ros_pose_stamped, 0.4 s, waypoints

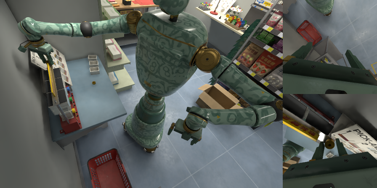R 526 -494 1097, -1 1 -100, 47 -88 -1, 38. L 295 357 1025, 0 -1 -100, -34 94 -1, 110. Base. Camera 679 347 1680, -52 -37 -77, -68 73 10
right_pose: {position: {x: 0.5260, y: -0.4937, z: 1.0970}, orientation: {x: -0.971, y: -0.241, z: 0.001, w: 0.005}}
right_gripper: {position: 0.0380}
left_pose: {position: {x: 0.2952, y: 0.3573, z: 1.0248}, orientation: {x: 0.174, y: -0.985, z: 0.003, w: 0.001}}
left_gripper: {position: 0.1100}
base: {forward: 0.0000, left: 0.0000, turn_left: 0.000}

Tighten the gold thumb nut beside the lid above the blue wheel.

right_pose: {position: {x: 0.5255, y: -0.4937, z: 1.0966}, orientation: {x: -0.970, y: -0.243, z: 0.002, w: 0.005}}
right_gripper: {position: 0.0200}
